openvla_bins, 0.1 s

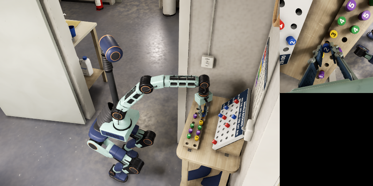R 426 138 1628, 15 73 66, -91 36 -19, 24. Base. Camera 2115, -10 -73 -68

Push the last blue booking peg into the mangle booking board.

127 125 116 123 138 119 1 128 128 128
